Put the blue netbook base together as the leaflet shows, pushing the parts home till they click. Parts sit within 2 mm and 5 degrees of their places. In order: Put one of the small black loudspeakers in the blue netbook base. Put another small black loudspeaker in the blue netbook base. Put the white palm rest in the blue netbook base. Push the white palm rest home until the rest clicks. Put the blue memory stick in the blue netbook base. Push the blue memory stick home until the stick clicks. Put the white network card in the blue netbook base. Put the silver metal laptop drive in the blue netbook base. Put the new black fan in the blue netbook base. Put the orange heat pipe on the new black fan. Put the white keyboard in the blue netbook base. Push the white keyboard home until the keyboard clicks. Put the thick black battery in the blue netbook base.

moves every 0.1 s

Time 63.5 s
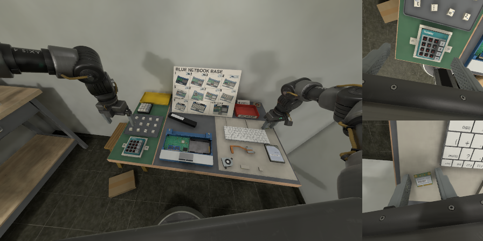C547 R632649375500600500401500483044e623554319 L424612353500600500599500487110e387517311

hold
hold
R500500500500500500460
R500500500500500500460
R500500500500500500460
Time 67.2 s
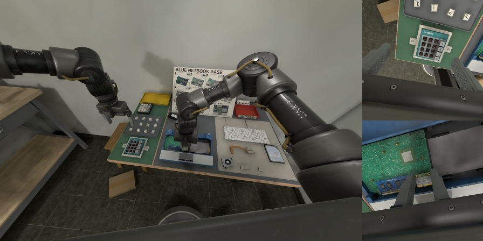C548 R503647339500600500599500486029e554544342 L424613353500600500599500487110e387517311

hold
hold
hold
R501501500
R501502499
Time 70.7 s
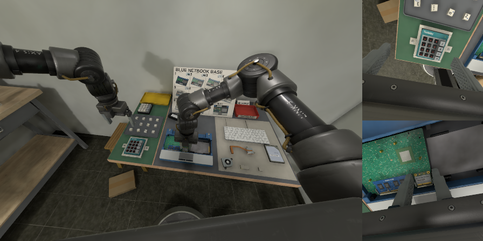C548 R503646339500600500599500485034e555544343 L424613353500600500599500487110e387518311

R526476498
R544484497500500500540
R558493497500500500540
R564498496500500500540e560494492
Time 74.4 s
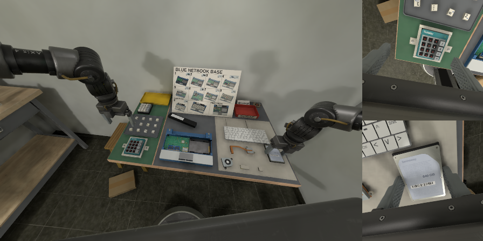C547 R621649331500600500599500486070e648550285 L424612353500600500599500487110e386517311

R500499500500500500490
R500500500500500500490
R499498500500500500490
R499488500
R498477500
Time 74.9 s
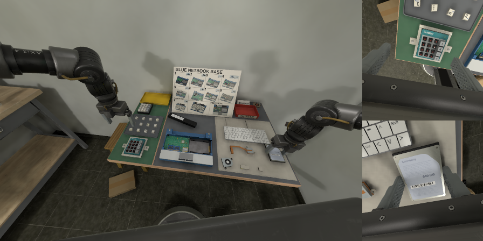C548 R620646331500600500599500485069e648550285 L424612353500600500599500487110e386517311

R489470500500505500500
R476471502500511500500
R457481504499519500500
R443493507499525500500
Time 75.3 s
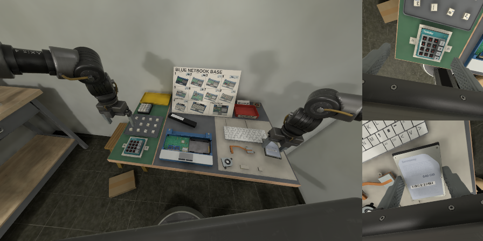C547 R608637332500600500594500467069e646546288 L424612353500600500599500487110e386517312

R436499508500528500500
R435500507500529500500 L501501500500500500460
R434499506500530501500 L510504499500500500460
R435500506500530501500 L522508497500500500460
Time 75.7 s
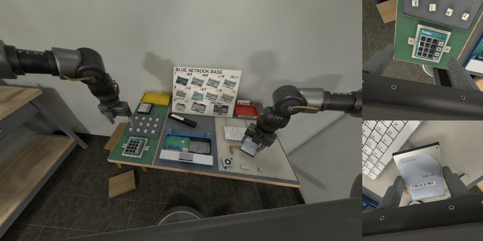C547 R582637335500600501573500432069e634544308 L427613353500600500599500487090e387518312

R435500506500530501500e452496548 L538515496500500500460
R436500507500530501500e447495545 L550520495500501500460
R435500507500530501500 L558523495500501500460
R435500507499530501500 L559524494500500500460
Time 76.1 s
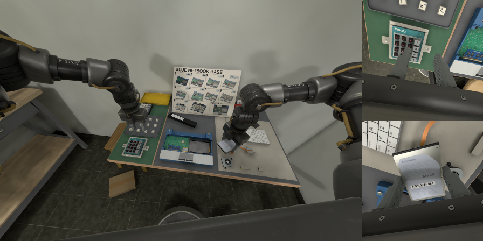C548 R555637338500600500539500408069e612543327 L447622351500600499599500486034e400523319

R435499507500530501500 L558523495501500500460
R436499506500530500500e436491528 L556523494
R442500505500529500500e440490521 L546522495
R449501505500527500500e450497515 L536524495500500499500
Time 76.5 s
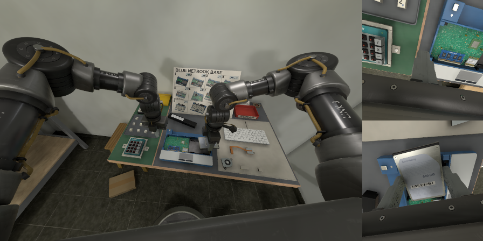C547 R530638341500600500498500400069e587542339 L468632349499600500599501486000e418531326

R463510503500519501500e466510509 L523527497
R476517503 L514527499
R489522501500502500500 L507526499
R496519501 L503520500
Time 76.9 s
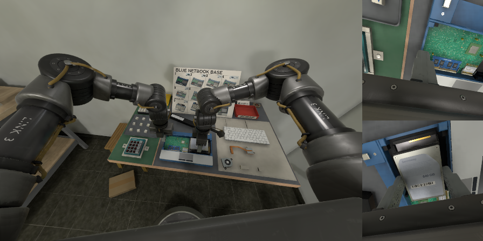C548 R521645342500600500486500401069e576548342 L473643348500600499599500486000e425540328

R499511500 L500511499
L499503500
hold
hold
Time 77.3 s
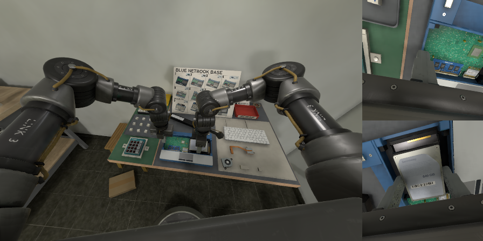C547 R521647342500600500486500401069e575550342 L473645348500600500599500486000e425542329

hold
R501503500500501500500
R501506500
R501506500
R500505500
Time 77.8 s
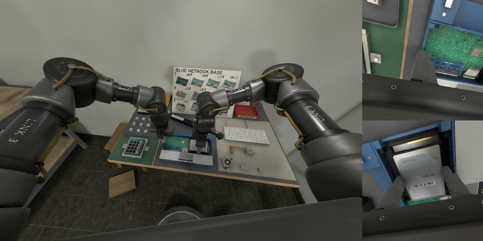C547 R522649342500600500485500401069e575551342 L473645348500600500599500486000e425542329

hold
hold
hold
hold
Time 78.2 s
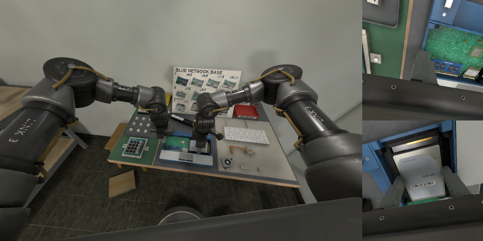C548 R522650342500600500485500401069e575552342 L473645348500600500599500486000e425542329

R500500500 L500506500
R501502500 L500512501
R503502500 L500514501
R504501500 L500512501
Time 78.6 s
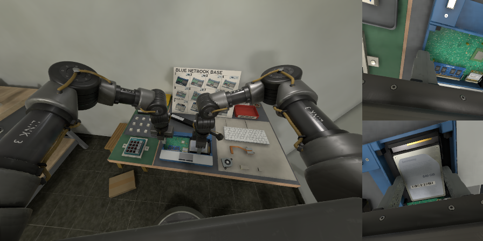C547 R522650342500600500485500401069e576552342 L473648349500600500599500486000e426545329

R507502499 L500511500
R508502500 L500513500
R508503500
R510504500
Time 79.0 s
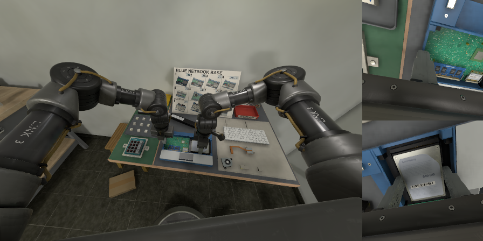C547 R524650342499600500485500401069e578553342 L474648349500600500599500486000e426545330

R512505499
R515505499
R518505499
R520505499
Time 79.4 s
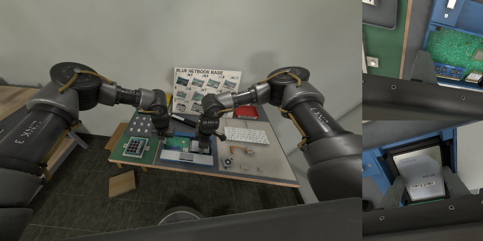C547 R525650342497600501485501401069e582553342 L474648349501600500599499486000e427545330

R519505498
R515505499
R505503501 L493513501500500502500
R499502502
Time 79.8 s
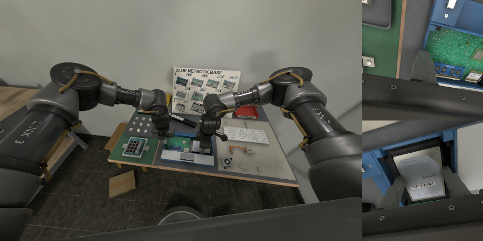C547 R526650342497600501485500401069e582553342 L475648349502600500599498486000e426546330

R495500502 L493508501
R492500502 L493504501
R491499503 L493503501e500497500
hold
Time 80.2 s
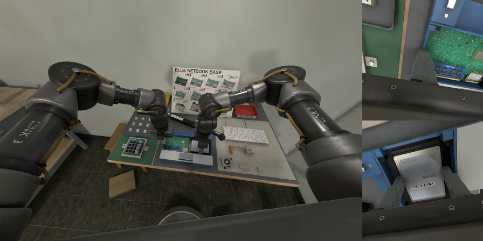C547 R524650342500600500485500401069e577553342 L473648349500600500599500486000e425545329

L498502499
hold
R500499500 L502502499
R500500500500501500510 L501495499
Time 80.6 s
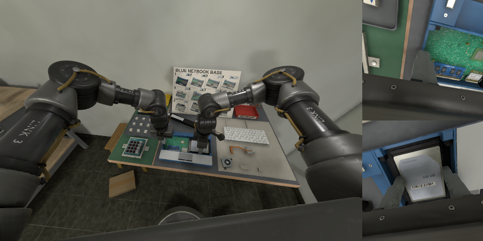C547 R523650342500600500485500401069e577553342 L473648349500600500599500486000e425544329

R500500500500501500509 L501482500
R500494500 L494464501
R500483499 L483450502
R504476497500495500500e505480498 L466449504
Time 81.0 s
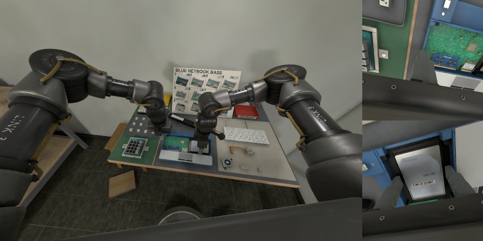C548 R523648342500600500485500401078e577551341 L470636349500600500599500486000e421535327

R509475492500487500500e511477497 L449459505e456466484
R516482488500475500486e517482495 L437470506e450472481
R521490485500464500500e522487495 L434475507
R527499482500456500500 L436479506
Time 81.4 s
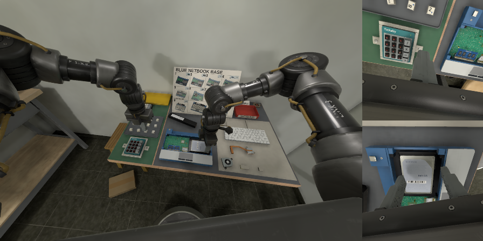C547 R530639338500600500517500402064e584543340 L447621352500600500599500486000e402523320

R529500481500454500500 L440479507
R529501479500453499500 L450482506
R529500479500453499500 L464487503
R529500480500453500500e527497489 L480493502
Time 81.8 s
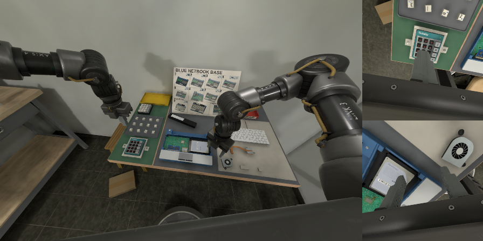C547 R541640329500600500574500433064e595543336 L426614354501600500599500486000e388519313

R530501480500453500500 L492498501
R529501480500455500500
R525501483500458499500
R518503487500468499500 L500500500
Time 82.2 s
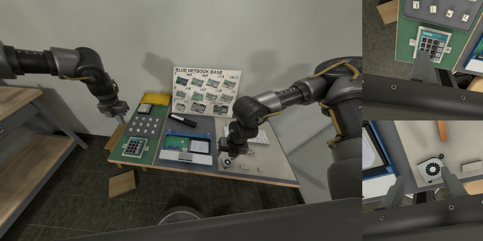C547 R552640321500600500600500490064e605543331 L424613354500600500599500486000e386518312

R511507492500482500500 L499500500
R505508496500494500500
hold
hold
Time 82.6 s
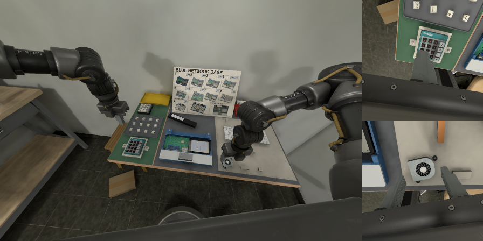C548 R556642319500600501600500507064e609545330 L424613354500600500599500486000e387518312

R500500500500500500500
hold
hold
R499509499
R499517499499500500500
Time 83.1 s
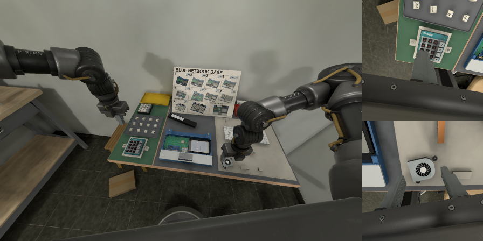C547 R556643319500600501600500507064e608546330 L424613354500600500599500486000e387518312

R500519500
R501516501
R500510500
hold
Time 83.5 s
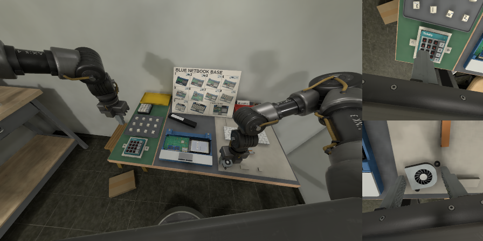C548 R555650319500600500600500507064e608552330 L424613354500600500599500486000e387518312

hold
hold
hold
R501500500500500500460
R501500500500500500460
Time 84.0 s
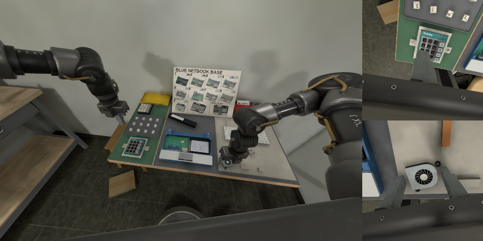C547 R555650319500600500600500507064e608552330 L424613354500600500599500486000e387518312

R500500499500500500460
hold
hold
hold
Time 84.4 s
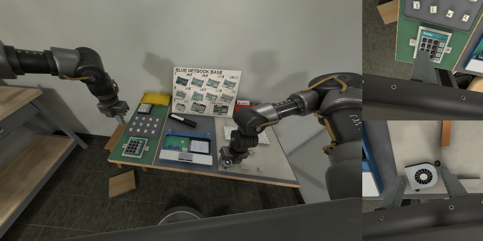C547 R555650319500600500600500507064e608552330 L424613354500600500599500486000e387518312

hold
R500500500500500500460
R500500500500500500490
R500500500500500500490
R500498500500500500490
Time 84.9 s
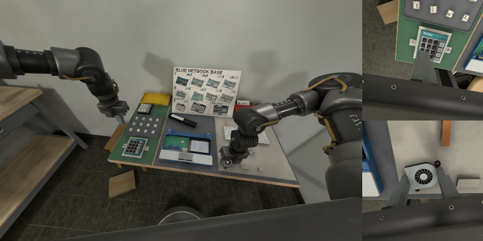C547 R555650319500600500600500507049e608552330 L424613354500600500599500486000e387518312

R500488500e499487500
R498477501
R486472507500501500500
R471475512500502500500
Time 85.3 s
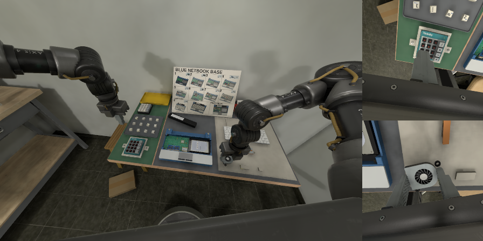C547 R552641321499600500600501506049e606545331 L424612354500600500599500486000e386518312

R456484520500504500500
R446494525500505500500
R441499527500505500500e441497519
R441500526500505500500e441497515
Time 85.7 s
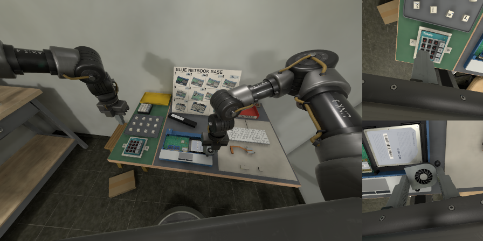C548 R530638331500600500600500499049e586541339 L424612354500600500599500486000e387518311

R442499526500505500500
R441499526501505501500
R441500526501505501500
R441500527501505500500
